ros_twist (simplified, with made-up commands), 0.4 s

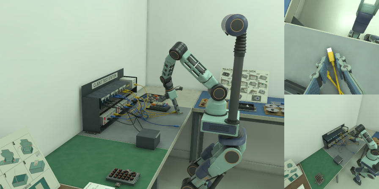R 325 -226 826, -33 -18 -93, -50 87 1, 23. Base. Camera -86 1823 1536, 31 -91 -27, -94 -33 2

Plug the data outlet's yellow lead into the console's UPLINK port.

twist: {linear: {x: 0.000, y: 0.000, z: -0.002}, angular: {x: 0.00, y: 0.00, z: 0.02}}
gripper: {position: 0.001}
cmd_vel: {linear: {x: 0.000, y: 0.000}, angular: {z: 0.000}}
